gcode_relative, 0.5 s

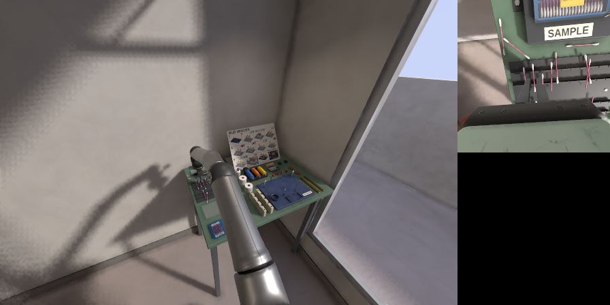R 768 -22 45, 10 0 -100, -1 -100 0, 11. Base. Camera 14 113 719, 77 -35 -53, -41 -91 0

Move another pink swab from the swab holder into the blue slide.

G91 G1 X1.4 Y-0.4 Z-18.4
